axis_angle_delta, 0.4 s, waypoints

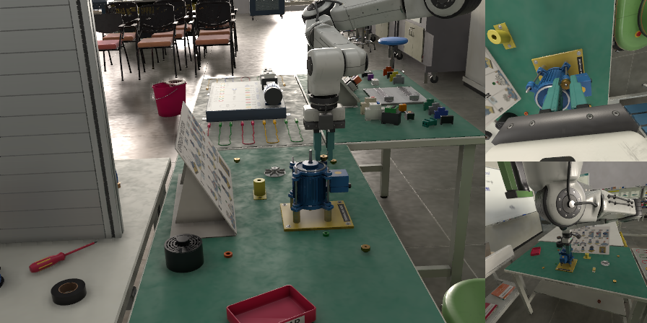R 661 106 888, 0 0 -100, -100 3 0, 19. Base. Camera 866 1382 1369, 0 -93 -36, -100 2 -5

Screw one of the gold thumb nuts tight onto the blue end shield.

position: 0.0 -0.1 0.0; rotation: 0.00 0.01 -1.00 53.3; gripper: 1.2
base: 0.0 0.0 0.0
